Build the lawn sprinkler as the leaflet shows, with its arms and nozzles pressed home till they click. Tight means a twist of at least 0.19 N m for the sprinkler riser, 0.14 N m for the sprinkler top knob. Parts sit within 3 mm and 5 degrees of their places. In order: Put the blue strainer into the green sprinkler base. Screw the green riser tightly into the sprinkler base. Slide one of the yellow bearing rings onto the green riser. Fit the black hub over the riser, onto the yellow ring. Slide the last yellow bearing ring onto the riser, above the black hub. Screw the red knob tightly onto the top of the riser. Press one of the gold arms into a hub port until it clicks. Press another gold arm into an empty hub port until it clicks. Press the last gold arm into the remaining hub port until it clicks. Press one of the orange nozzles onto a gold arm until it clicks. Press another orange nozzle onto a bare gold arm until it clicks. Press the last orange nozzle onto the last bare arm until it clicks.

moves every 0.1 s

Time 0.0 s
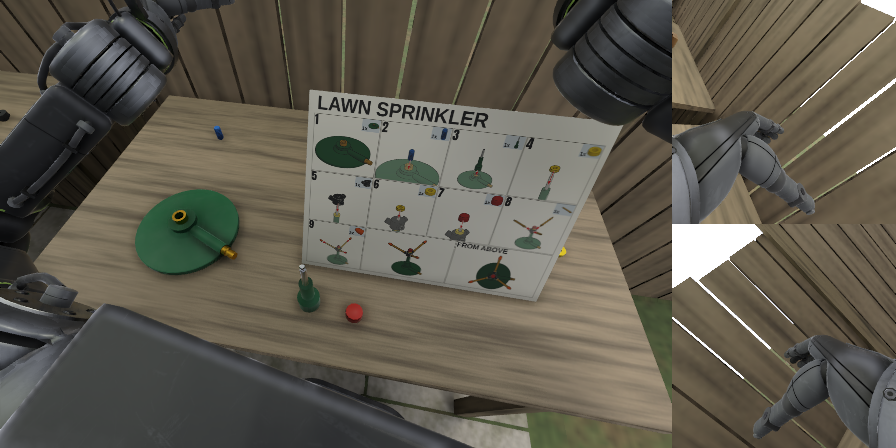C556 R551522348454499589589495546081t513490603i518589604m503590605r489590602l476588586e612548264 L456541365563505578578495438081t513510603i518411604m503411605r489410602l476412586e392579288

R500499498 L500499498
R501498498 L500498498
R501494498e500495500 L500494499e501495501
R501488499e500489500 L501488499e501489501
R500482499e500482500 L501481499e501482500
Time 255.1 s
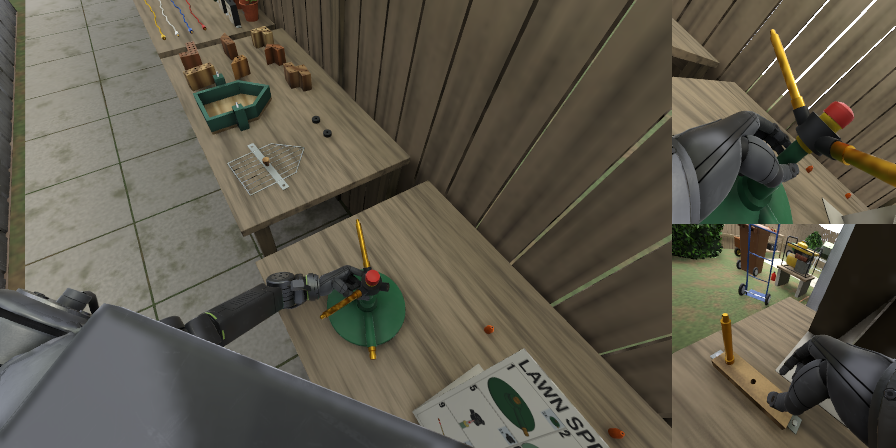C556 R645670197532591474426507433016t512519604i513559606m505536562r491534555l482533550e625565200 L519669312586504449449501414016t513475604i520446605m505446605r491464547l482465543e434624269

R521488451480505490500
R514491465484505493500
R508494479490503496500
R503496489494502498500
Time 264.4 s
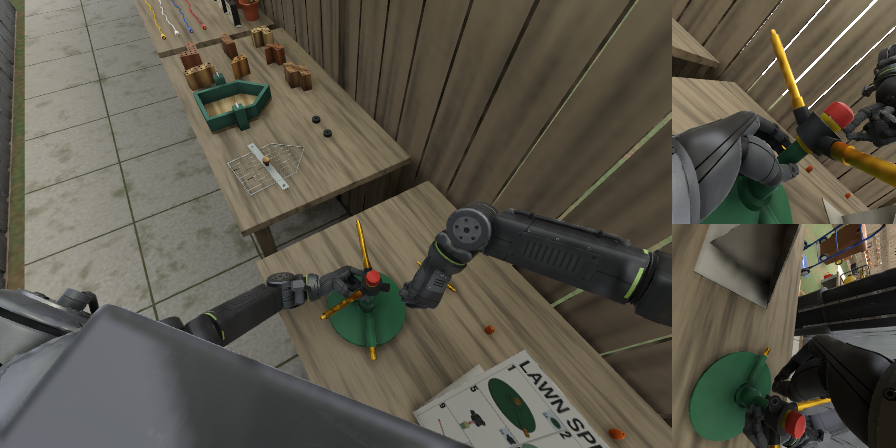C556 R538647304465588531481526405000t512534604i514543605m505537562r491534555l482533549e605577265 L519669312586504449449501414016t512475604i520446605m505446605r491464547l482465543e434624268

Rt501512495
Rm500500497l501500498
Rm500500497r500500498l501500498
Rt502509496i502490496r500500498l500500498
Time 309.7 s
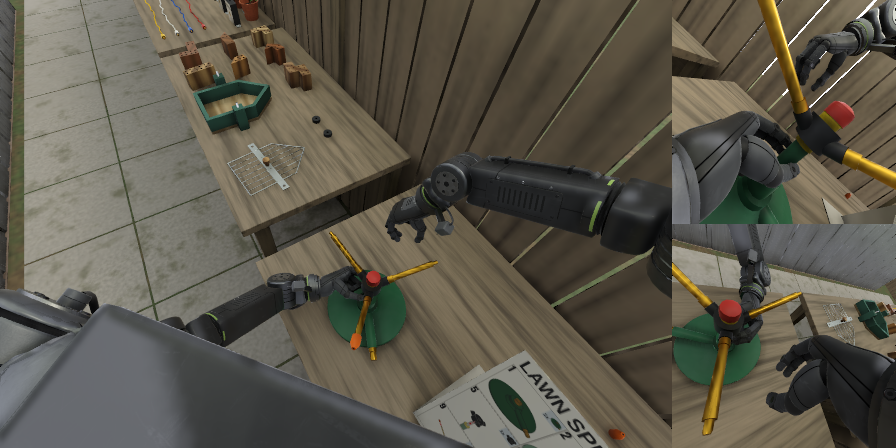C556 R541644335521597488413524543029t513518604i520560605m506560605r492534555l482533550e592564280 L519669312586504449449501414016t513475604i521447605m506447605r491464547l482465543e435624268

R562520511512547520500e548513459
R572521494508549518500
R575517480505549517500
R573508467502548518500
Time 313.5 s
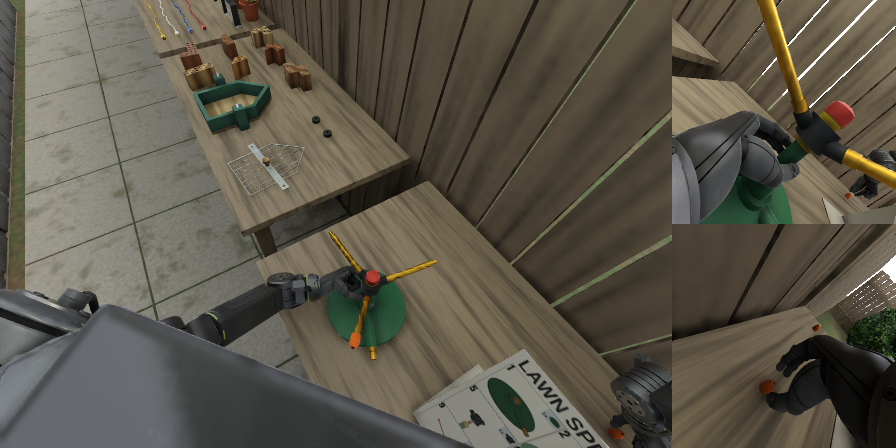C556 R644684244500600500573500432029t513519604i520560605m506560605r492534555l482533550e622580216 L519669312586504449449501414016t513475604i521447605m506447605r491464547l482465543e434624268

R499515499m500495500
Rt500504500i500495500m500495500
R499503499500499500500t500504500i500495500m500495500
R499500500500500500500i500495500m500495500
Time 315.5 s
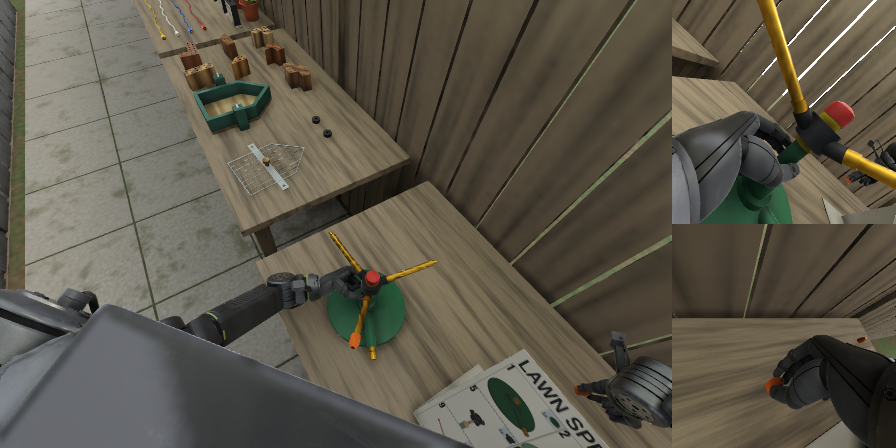C556 R624672264473594519592531477009t513527604i520549605m505549605r492534549l482534544e625571208 L519669312586504449449501414016t514475604i520447605m506447605r491464547l482465543e435624268

R447470550520464517500l500501499
R447470550520464517500
R447471550520464517500r500501499
R447470551520464518500
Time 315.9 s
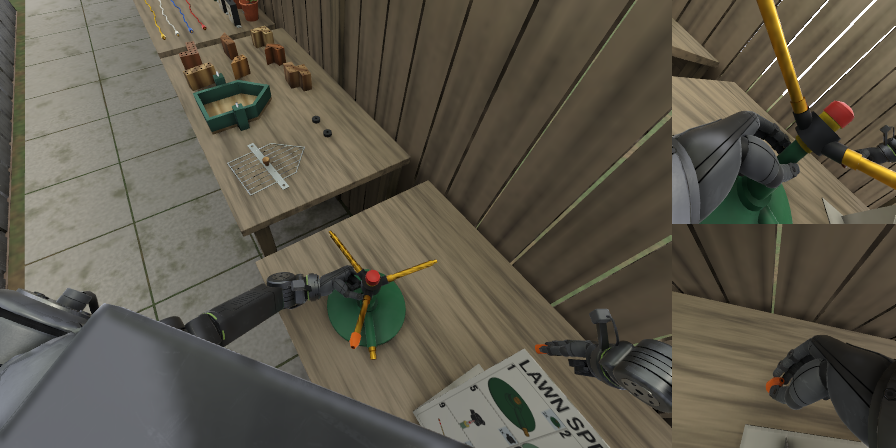C556 R605661281446581522583549525009t513527604i520549606m505549605r492535548l482535543e626568209 L519669312586504449449501414016t514475604i520447605m506447605r491464547l482465543e434624268

R447470551520464518500
R447471552521464518500
R447471553521464517500
R447471554521464517500
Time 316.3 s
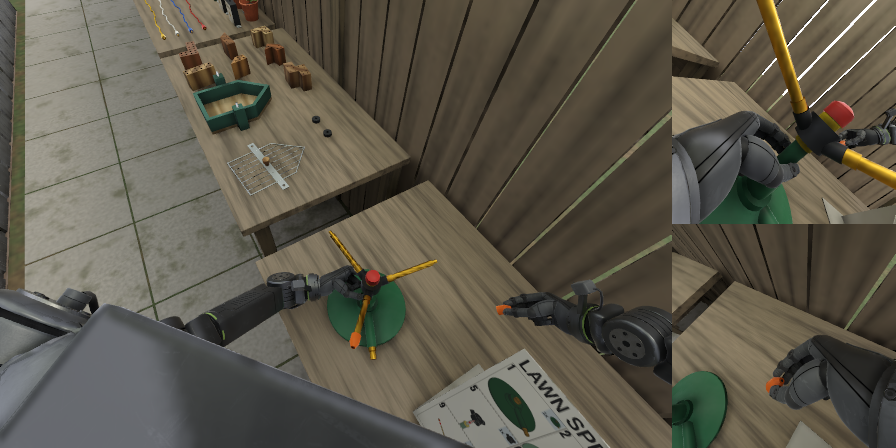C556 R586651299423563509551553567009t513527604i520549606m505549605r492535547l482535543e626570219 L519669312586504449449501414016t514475604i520447605m506447605r491464547l482465543e434624268

R447470554521465517500 Lt503482494
R448471551520467517500
R451473546519470516500
R459483531513479512500
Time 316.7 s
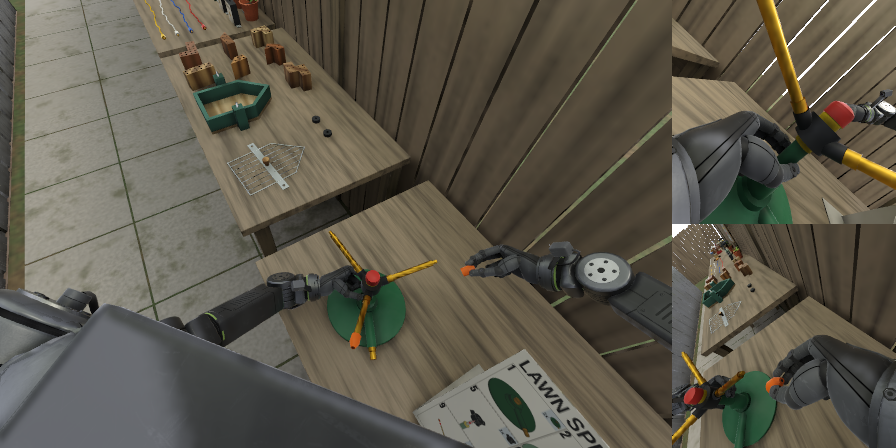C556 R568641316413547487509541591009t513527604i520549606m505549605r492535547l482535543e620581233 L519669312586504449449501414016t514475604i520447605m506447605r491464547l482465543e434624268

R469493516508488507500
R481499505
R489501500502498501500e496502506
R494500499
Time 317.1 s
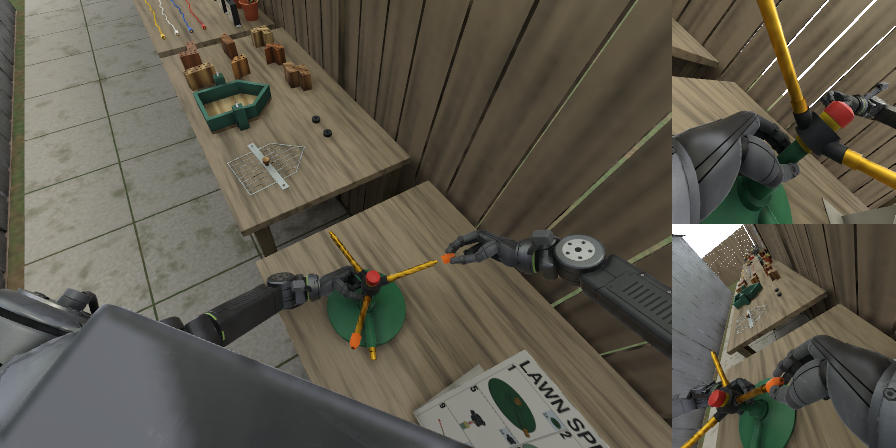C556 R560639320412543481496535594009t513527604i520549606m505549605r492535547l482535543e616586238 L519669312586504449449501414016t513475604i520447605m506447605r491464547l482465543e434624268

hold
hold
hold
hold
R498502499501504501500 Li499512496
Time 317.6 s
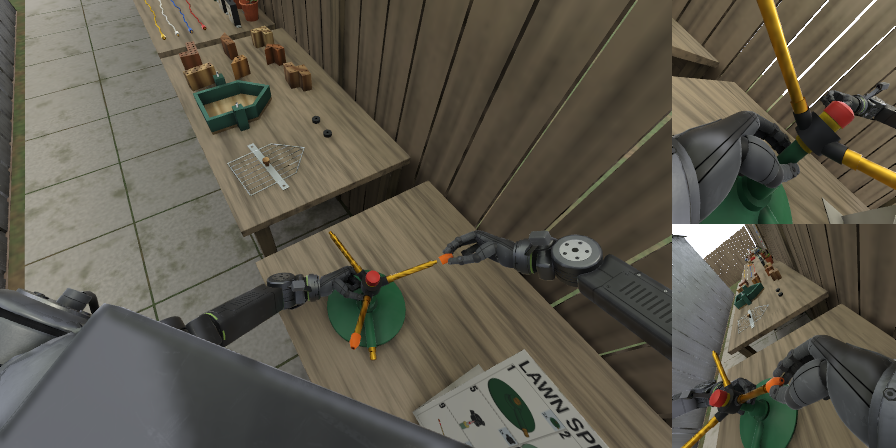C556 R559640320412543481496534594009t513527604i520549606m505549605r492535547l482535543e616586239 L519669312586504449449501414016t513475604i520447605m506447605r491464547l482465543e434624268

R497503499503507503500
R497503499
R497501499502504501500
R497501499
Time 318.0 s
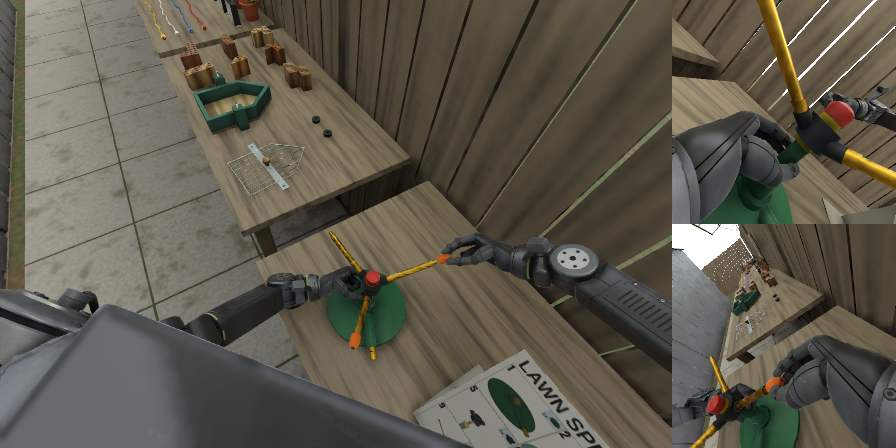C556 R559641320410541487501532595009t513527604i520549606m505549605r492535547l482535543e616587237 L519669312586504449449501414016t514475604i521447605m506447605r491464547l482465543e434624268

R496501499
R496500498500500500500
R495500498
R496500498
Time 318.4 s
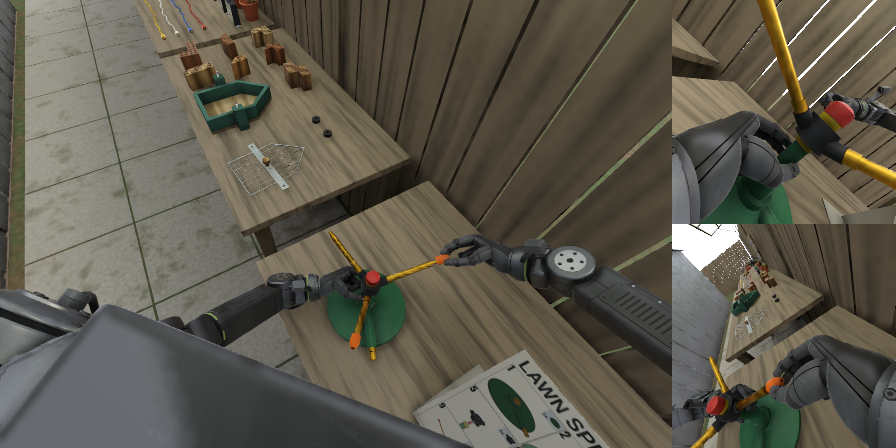C556 R558641320410541488502532595009t513527604i520549606m505549605r492535547l482535543e616588236 L519669312586504449449501414016t514475604i521447605m506447605r491464547l482465543e434624268

R496501499
hold
R496500499
hold
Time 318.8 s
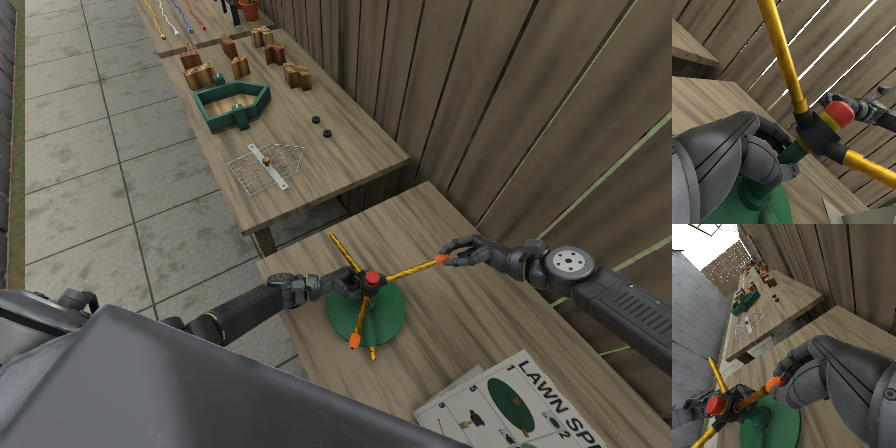C556 R557642320409541488502532595009t513527604i520549606m505549605r492535547l482535543e615588236 L519669312586504449449501414016t514475604i521447605m506447605r491464547l482465543e434624268

hold
R494501498t500515495i499492497m500493497
R492502498t501520492i499490495m500490495
R490503497t501520492
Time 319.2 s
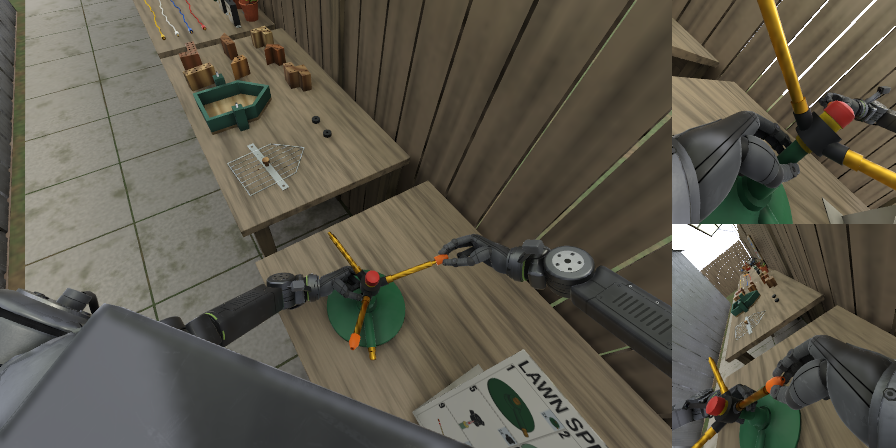C556 R557642320409541488502532595008t512529604i521549605m505550605r492535547l482535543e615588237 L519669312586504449449501414016t514475604i521447605m506447605r491464547l482465543e434624268

R488503496i498490496m499489495
R486504496m499488494r499501499
R487504497
R487504496t504517494
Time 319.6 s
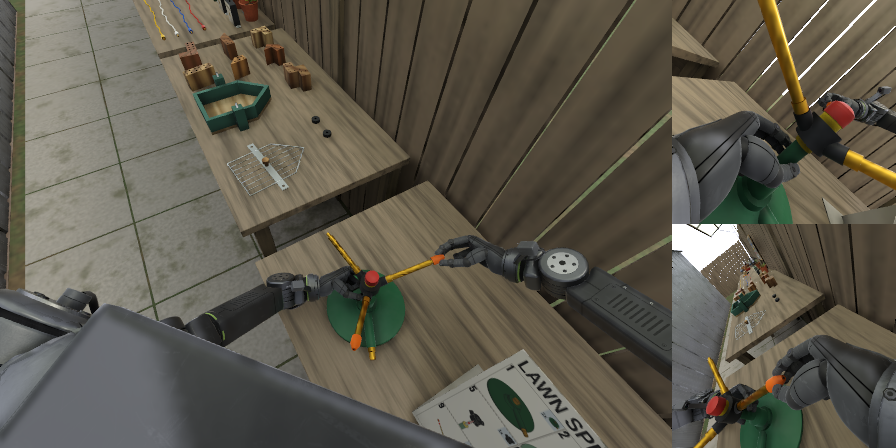C556 R555643320409541489502532595007t511530603i521549605m505550605r491536547l482535543e614588237 L518669312586504449449501414016t514475604i521447605m506447605r491464547l482465543e434624268

R485505495
R485505495
R484505495t503519492m499489495
R484505495
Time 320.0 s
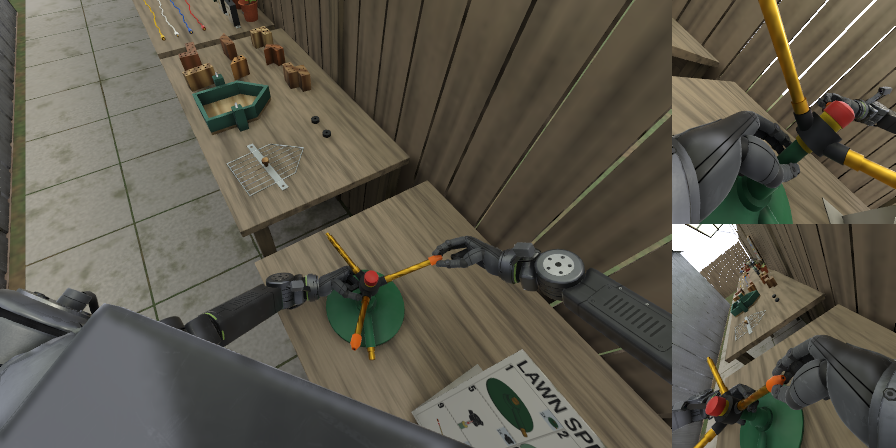C556 R554643320409541489503531595007t511529603i521549605m505550605r491536547l482535543e614589237 L518669312586504449449501414015t514475604i521448605m506447605r491464547l482465543e433624268

R485504495
R490502495
R495499496
R499498498
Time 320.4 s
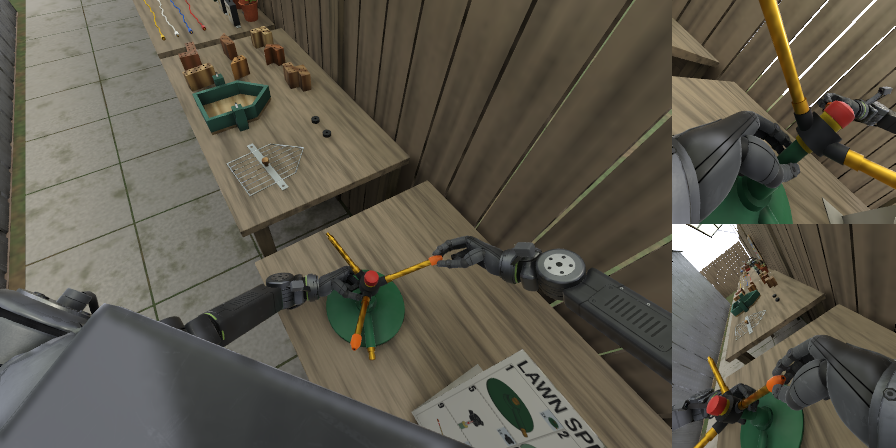C556 R554643319409541489502531595007t511530603i521549605m504550605r491536547l482535543e614589237 L518669312586504449449501414016t514475604i521447605m506447605r491464547l482465543e433624268

R502497499
hold
hold
hold
hold
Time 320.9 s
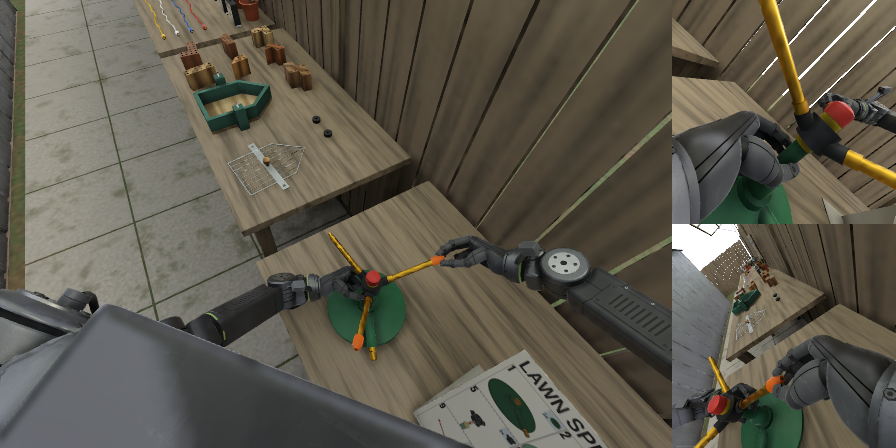C556 R556642319409541488502532595006t511530603i521549605m504549605r491536547l482535543e615589236 L519669312586504449449501414016t514475604i521447605m506447605r491464547l482465543e435624268

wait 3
R500499499
hold
hold
R500499499499500500500t502509497i498495498m500494497
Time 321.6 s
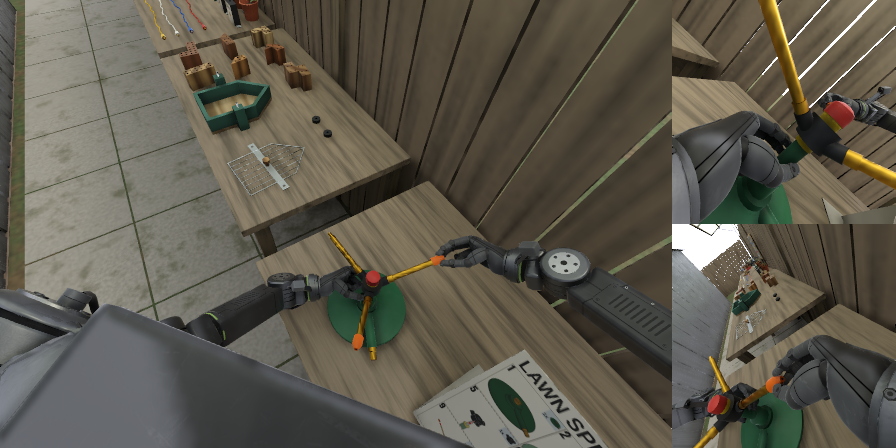C556 R556642319410541488502532595006t511531603i521549605m504549605r491536547l482535543e615589236 L519669312586504449449501414016t514475604i521447605m506447605r491464547l482465543e435624268

R501499499t500499500i500499500m500500499
R507496500i500501500m500501500
R513491501501499499500t500499500i500502500m500502500
R512484502506494496500t500498500i500503500m500503501
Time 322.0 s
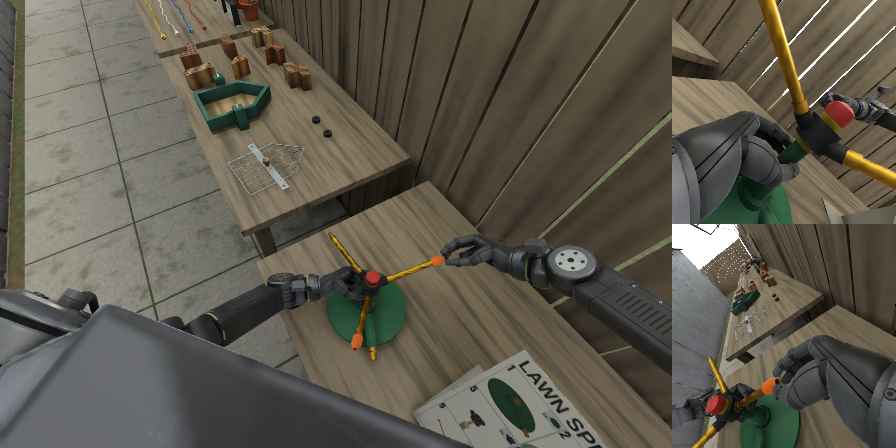C556 R559641320410541487501532595009t511529603i521550605m504551605r491536547l482535543e616588236 L519669312586504449449501414016t514475604i521447605m506447605r491464547l482465543e435624268

R503478503512488492500t501492501i500508500m500508500r500500501l500499503
R483476504519479487500t501490501i499509500m501509500r500498505e501490514
R462478503525473483500t501492501r500499504l501498503
R443486501528469480500t501495501r500498506l501499504
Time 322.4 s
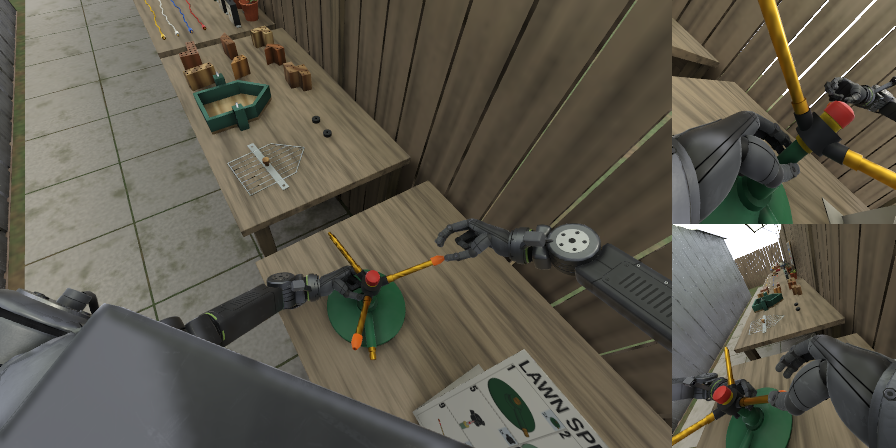C556 R553634321422559478480510597027t512520604i520559605m505560605r491535551l482533546e616585240 L519669312586504449449501414016t514475604i521447605m506447605r491464547l482465543e434624268

R432494499529468479500
R425500497529468479500r500499504
R423502497529468479500l500500501e475498545
R423503496529468479500l500500501
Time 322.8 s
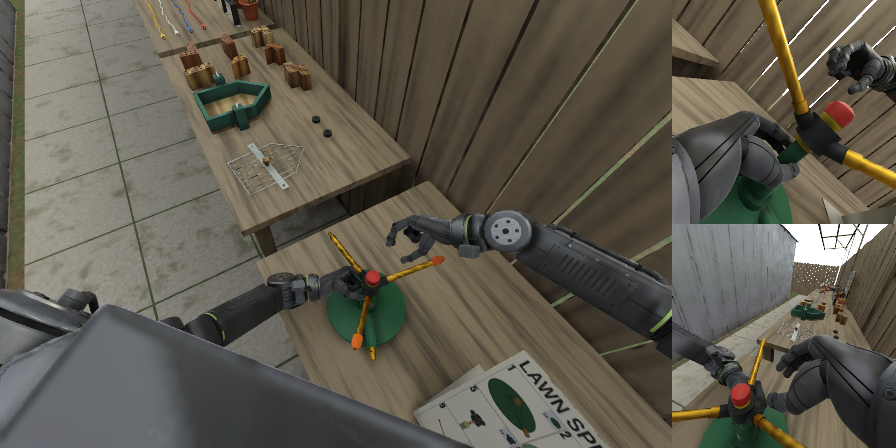C556 R528635320450584478444488582029t512518605i520560605m505560606r491533555l482533549e610585252 L519669312586504449449501414016t514475604i521447605m506447605r491464547l482465543e434624268

R424504495530468479500
R426505495529468479500
R430507495528470480500
R445516498523475484500
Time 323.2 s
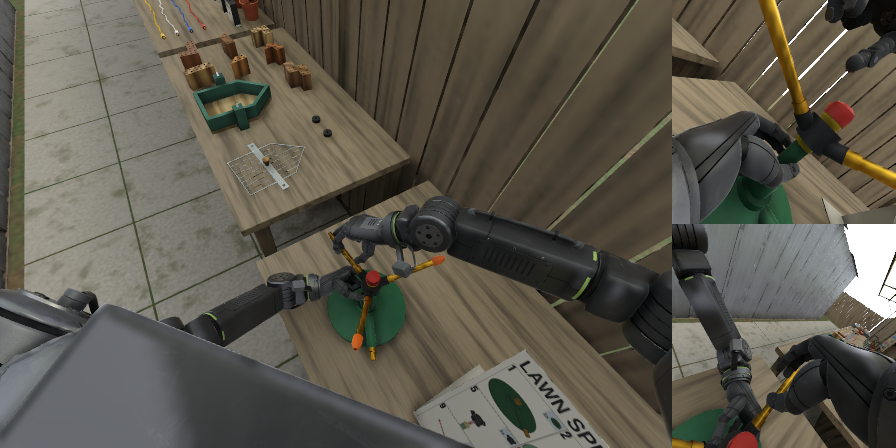C556 R504638319478598496414483549029t512518605i520560605m505560606r491534555l482533550e596584269 L519669312586504449449501414016t514475604i521447605m506447605r491464547l482465543e434624268

R463526501517481488500
R482532507511488492500e473507513
R497532513507492494500e480505509
R510522521502494492500
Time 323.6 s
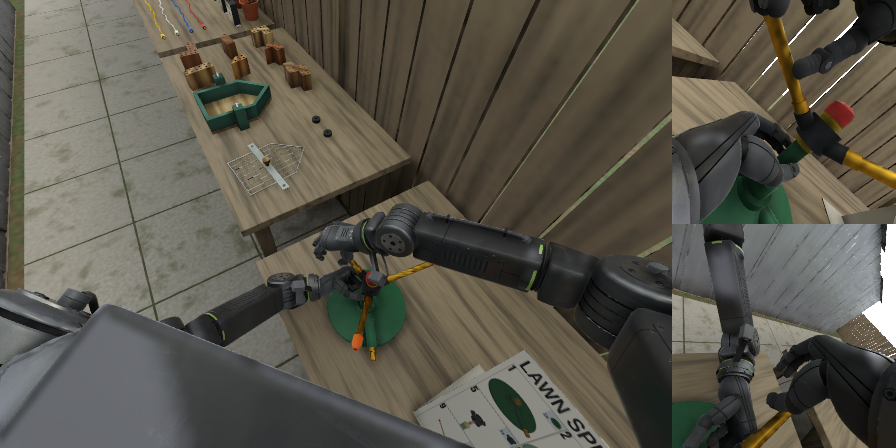C556 R499649323488599506406487533029t512518605i520560605m505560606r491534555l482533550e586586275 L519669312586504449449501414016t514475604i521447605m506447605r491464547l482465543e435624268

R519512527497495488500
R525503528494495485500
R529500525493495484500
R533499519493495484500
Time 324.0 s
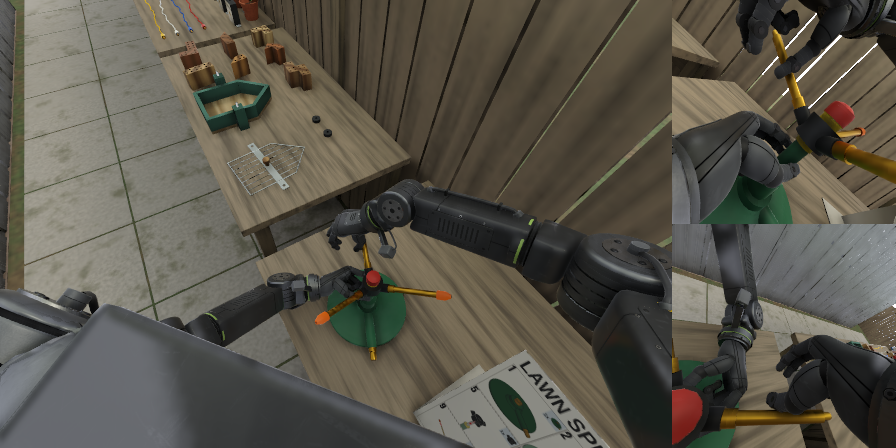C556 R508651332505600499404506527029t513519605i520560605m505560606r491534555l482533550e580582280 L519669312586504449449501414016t514475604i521447605m506447605r491464547l482465543e435624267

R537498513493495485500
R539499506494495485500
R540500499494495486500
R539500492494496486500e507487502
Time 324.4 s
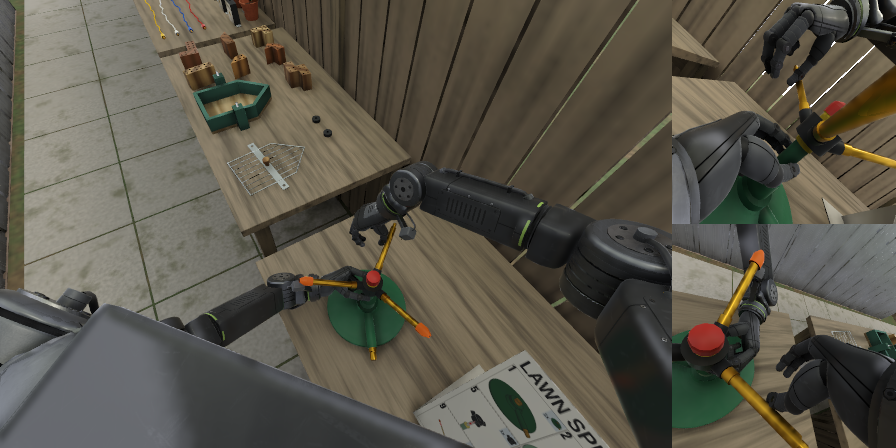C556 R522651334523597492405524520029t513519605i520560605m505560606r491534555l482533550e579578282 L519669312586504449449501414016t514475604i521447605m506447605r491464547l482465543e434624267

R537500486494496486500e510486501
R533500479494496486500
R530501474494496487500
R525500472494496488500
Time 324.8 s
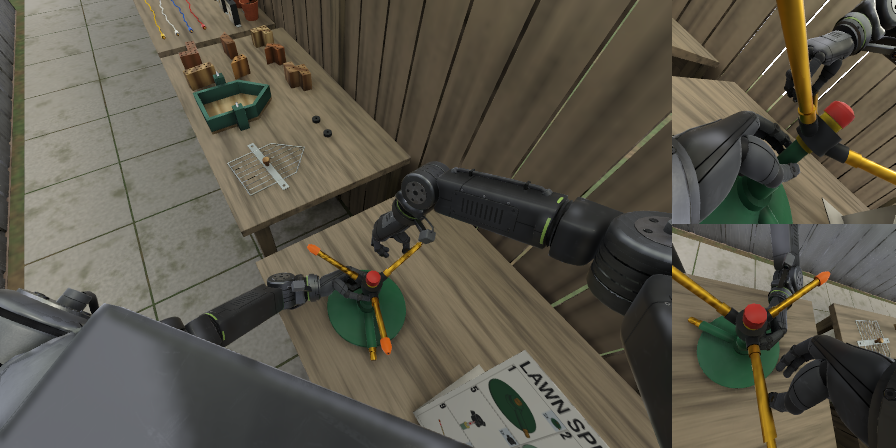C556 R535651328538591487409540513029t513519605i520560605m505560606r491534555l482533550e584574281 L519669312586504449449501414016t514475604i521447605m506447605r491464547l482465543e434624267

R519500473495496489500
R511500481
hold
R501500496499500499500
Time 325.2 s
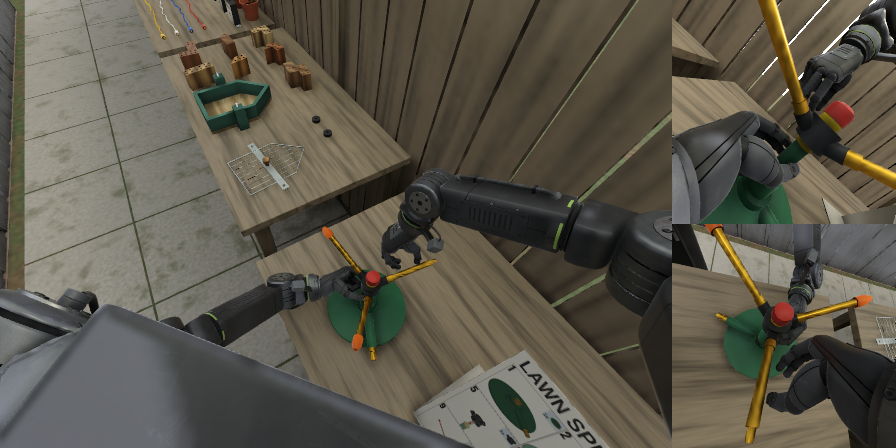C556 R539651322546588485412547509029t513519605i520560605m505560606r491534555l482533550e587572280 L519669312586504449449501414016t514475604i521447605m506447605r491464547l482465543e434624268

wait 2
R499499499
hold
R497495502
R494488507
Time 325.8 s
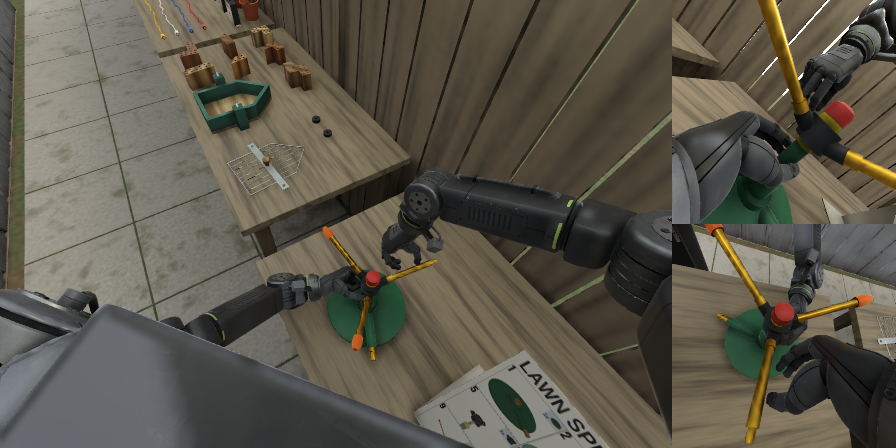C556 R539651322546588485412547509029t513519605i520560605m505560606r491534555l482533550e587572281 L519669312586504449449501414016t514475604i521447605m506447605r491464547l482465543e434624268

R494481515501503503500
R498479523503509508500
R511484529506520513500
R529496532509531517500e526506482
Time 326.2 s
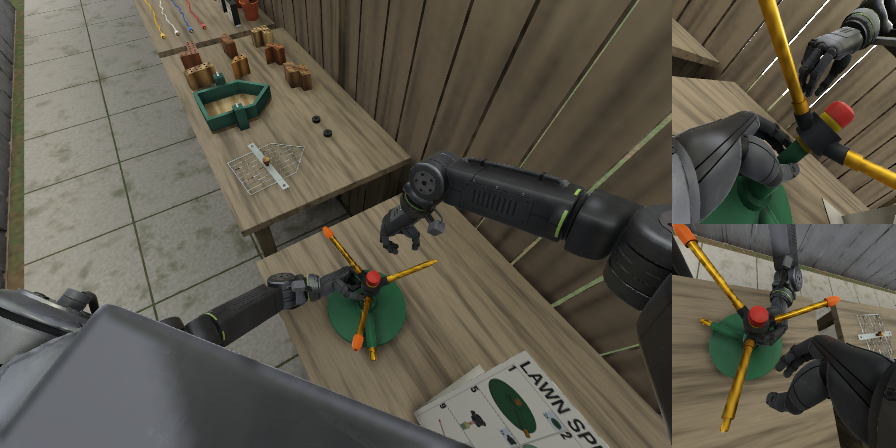C556 R538645329537591483410540519029t513519605i520560605m505560606r491534555l482533550e588571281 L519669312586504449449501414016t514475604i521447605m506447605r491464547l482465543e435624267

R547507526511541518500e538509472
R561513515511547514500
R567513499509551511500
R568509485507552510500
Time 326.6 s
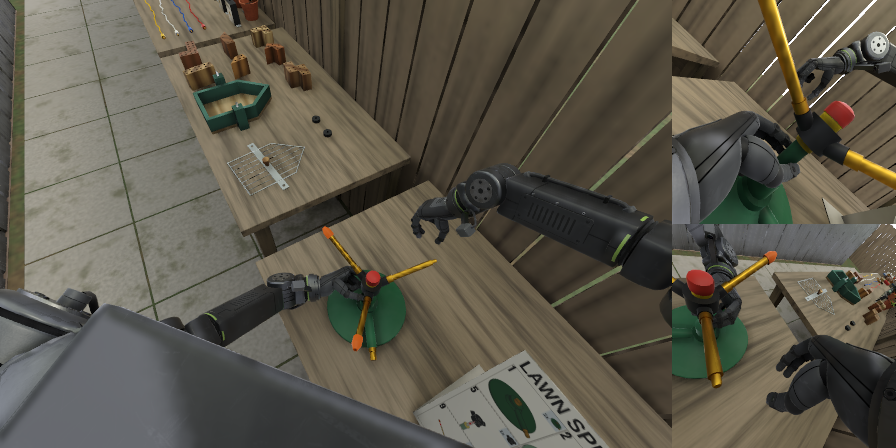C556 R556648336511598482428520567029t513519605i520560605m505560606r491534555l482533550e602573269 L519669311586504449449501414016t514475604i521447605m506447605r491464547l482465543e434624267

R565504472504552511500
R562498461501551512500
R561496455498551513500
R560496451496550511500
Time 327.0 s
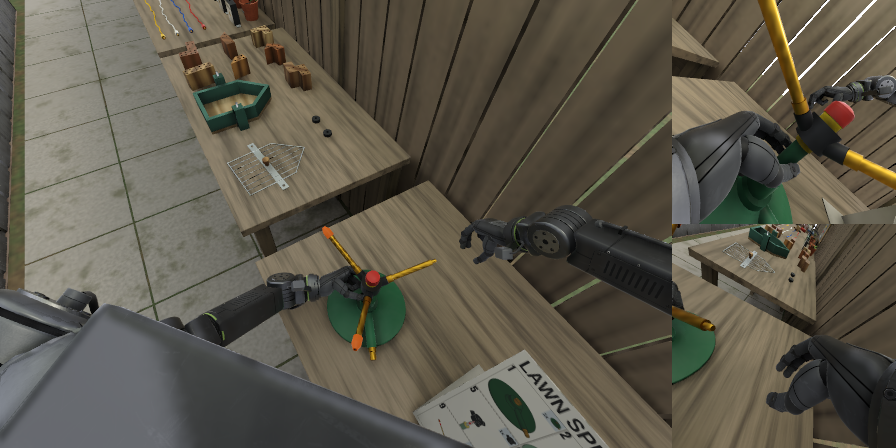C556 R578649325487598485479512597029t513519605i520560605m505560606r491534555l482533550e618572247 L519669312586504449449501414016t514475604i521447605m506447605r491464547l482465543e434624268

R561502453494550507500e522492444
R562509458492549501500
R563518464490548496500
R562527468489547492500
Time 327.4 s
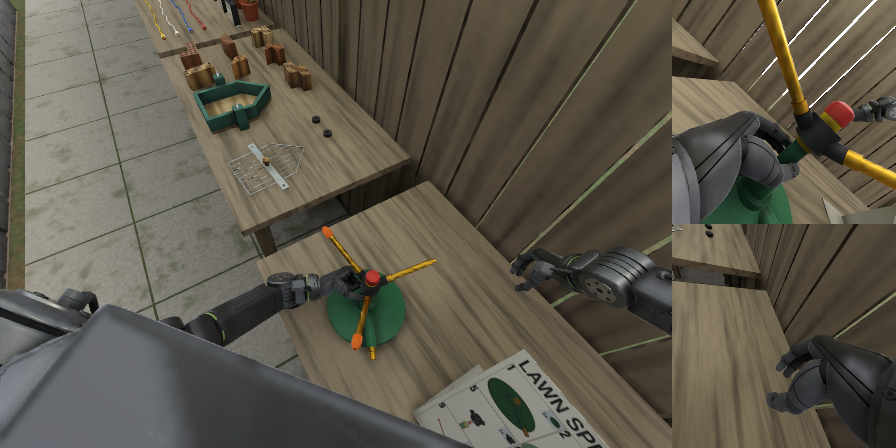C556 R599652311475596489536520591029t513519605i520560605m505560606r491534555l482533550e624570230 L519669312586504449449501414016t514475604i521447605m506447605r491464547l482465543e434624268

R561532469488546490500
R558536467489547490500
R553537462490548491500e495514502
R546537453491549492500e496512500
